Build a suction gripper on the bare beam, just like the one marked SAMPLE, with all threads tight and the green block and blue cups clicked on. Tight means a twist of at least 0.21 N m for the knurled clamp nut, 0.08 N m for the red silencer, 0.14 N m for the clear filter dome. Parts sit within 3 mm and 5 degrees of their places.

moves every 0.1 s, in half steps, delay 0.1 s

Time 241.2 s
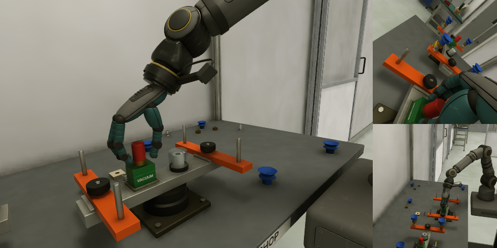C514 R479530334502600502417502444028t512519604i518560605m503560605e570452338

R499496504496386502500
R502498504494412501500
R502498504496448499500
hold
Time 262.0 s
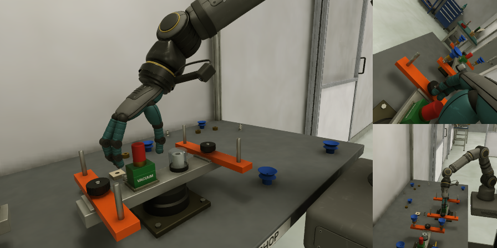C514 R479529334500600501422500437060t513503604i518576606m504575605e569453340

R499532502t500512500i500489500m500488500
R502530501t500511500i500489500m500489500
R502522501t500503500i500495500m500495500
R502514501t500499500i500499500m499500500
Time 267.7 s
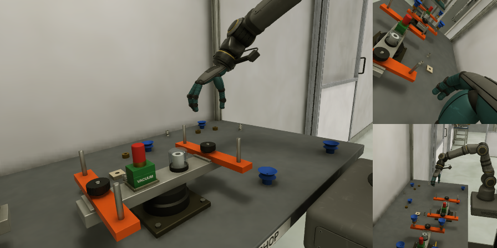C514 R516523402500600499403500477064t513501604i517577605m503577605e580451350

R577540635502526501500
R577540635502526501500
R577540635502526501500
R577540635501526498500
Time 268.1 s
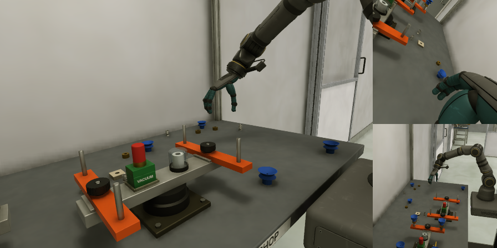C514 R529529424500600499400500491064t513501604i517577605m503577605e577457362

R575540634501526498500
R575540634501526498500
R573540630502524501500
R568542623502524501500
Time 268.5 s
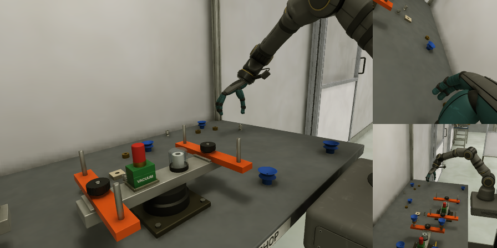C514 R541536446501600499400501505064t513501604i517577605m503577605e577467376

R558542604502520501500
R545540584502516501500
R531534558503512500500
R518528535
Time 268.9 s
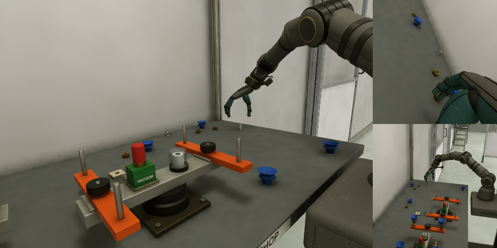C514 R550543462500600499401500516064t513501604i517577605m503577605e581479386

R509516517
hold
R502502501500500500500
R500500500
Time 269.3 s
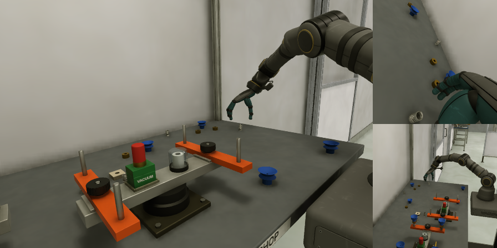C514 R552546466500600500402500518064t513501604i517577605m503577605e581481388

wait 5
R498500499
hold
hold
hold
R500498500
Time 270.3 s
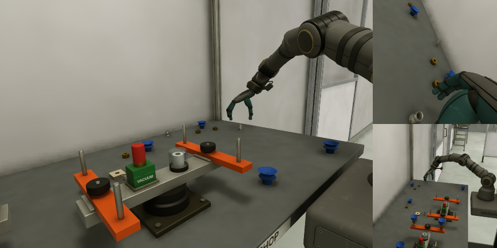C514 R552546465500600500402500518064t513501604i517577605m503577605e581481388

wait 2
R500518500t500506500i500494500m500494500e492508504
R499538502t500512500i500488500m500489500
R499550502t500512500i500488500m500488500
R499548502t500511500i500488500m500488500
R500534500t500511500i500488500m500488500
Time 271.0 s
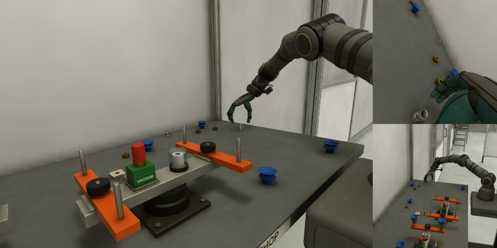C514 R551551466500600500402500518042t513512605i517566605m503567605e580484389

R500520500t500510500i500488500m500488500
Rt500510500i500490500m500489500
Rt500509500m500494500
Rt500504500m500496500
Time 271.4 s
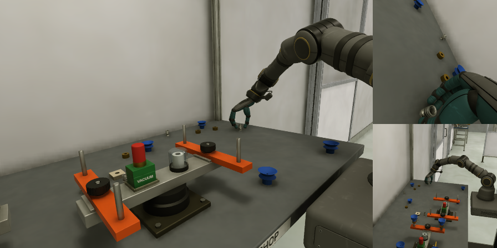C514 R551555466500600500402500518017t513523605i517553605m503553606e580485389

Rt500504500
Rt500503499i500497499m500498499
Rt500507498i500494499m500497499
Rt501509497i500492498m500496498
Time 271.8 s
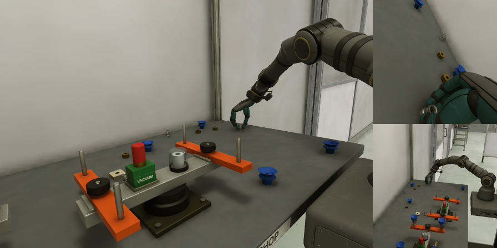C514 R551555466500600500402500518011t513527605i517550605m503550605e580485389

R501496498
R499486494t500507498i500494498m501496499
R494472485t500505499i500496499m501497500
R478458454500496500500t500504499
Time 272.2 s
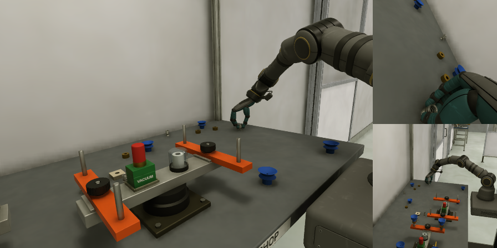C514 R551554465500600500402500518008t513528604i518549605m503549605e580483389

R461450421500494500500t500503499i499497499m500498499
R447452387500492500500t500502499i499498499
R439458368500490500500i500499499m500499499
R435464357498490499500t500502500i500499500
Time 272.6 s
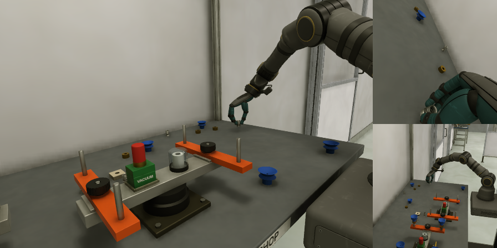C514 R545547453500600501401500515009t513526604i517549605m503549605e577468377

R432468354498488499500
R430470353498490499500t501506499i500497500
R432470354497490500500t501505499
R432470354497490500500t501503499i500498499
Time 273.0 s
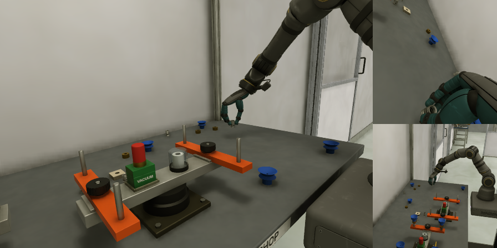C514 R534541429500600501400500510009t513527605i518549606m503549605e578456361

R432470354497488500500t500502499
R432470354498488499500t500501499i500499499m500499500
R433470355500488500500
R433470355500490500500t500501500
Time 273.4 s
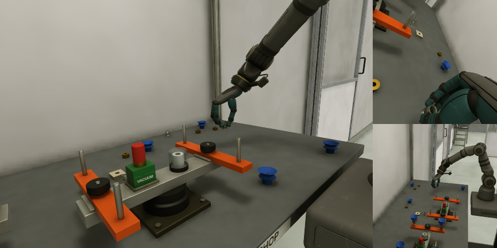C514 R523537406500600500400500504010t513526604i518549605m503549605e583449347

R433470355499490502500t500505499i499498499
R432470357497490500500t501507498i499496499m500498499
R432470357498490499500i499497499
R432470357498488499500t500505499
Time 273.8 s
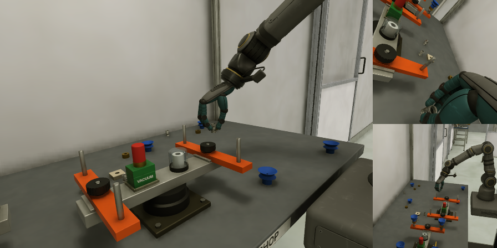C514 R513532382500600500400500498009t513527604i518549605m503549605e589447338

R432470357500488500500t500503499i500497499
R433470355499490502500t500504499
R435470357499490502500t500504499
R432470357499490502500
